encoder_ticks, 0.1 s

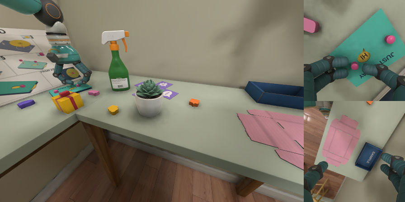R joints 116 111 -60 119 119 -107 39, 364 -376 305, 0 0 -100, 100 3 0, 100, tips 0 -59 146, 12 58 146, -12 58 147. L joints 114 59 -104 72 -73 66 125, 616 267 20, 0 0 -100, -4 100 0, 21, tips 0 21 129, 12 -17 130, -12 -17 130. Torso joints 379. Base. Head -6 31. Camera 184 -9 184, 85 -8 -52, -10 -100 0
3369,3316,1366,3397,3398,834,2490,100,0,-59,146,12,58,146,-12,58,147,3343,2725,866,2870,1214,2799,3470,21,0,21,129,12,-17,130,-12,-17,130,379,0,0,2048,1984,2406

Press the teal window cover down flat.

3369,3316,1366,3398,3398,834,2491,101,0,-59,146,12,59,146,-12,58,147,3336,2719,865,2866,1211,2792,3471,18,0,19,129,12,-17,130,-12,-17,130,379,0,0,2048,1985,2406
